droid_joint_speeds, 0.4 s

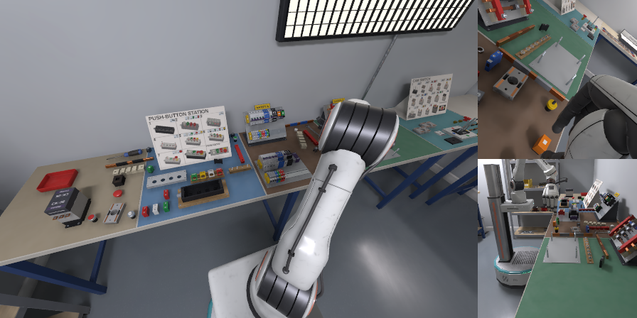R joints 49 26 96 -52 40 60, 456 -558 961, 2 0 -100, 1 -100 0, 17, tips 21 39 177, 22 93 178, 9 62 106, -14 57 94, -30 55 85. Torso joints 518. Base. Head -19 45. Camera 18 128 1588, 67 -23 -71, -32 -95 0

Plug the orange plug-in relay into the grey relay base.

[0.02, 0.08, -0.13, -0.13, 0.30, 0.24, 0.87, 0.000, 0.000, 0.000, 0.000, 0.000, 0.000, 0.000, 0.000, 0.000, 0.000, 0.000, 0.000, 0.000, 0.000, 0.000, 0.000, 0.000, 0.000, 0.000, 0.00, 0.00]
